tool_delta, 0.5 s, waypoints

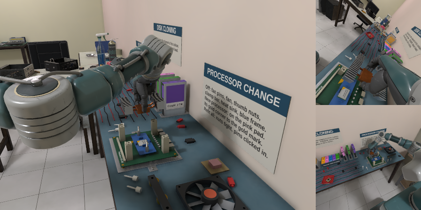R -56 294 706, 0 100 3, -32 -3 95, 37, tips 15 20 124, 23 72 126, 6 72 125, -10 43 56, -22 42 51. Base. Camera 429, 0 38 92, 100 1 0

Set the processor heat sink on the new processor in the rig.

R517445542500500500485t501516497i499492498m500491497r500499500l500500500 B500500500
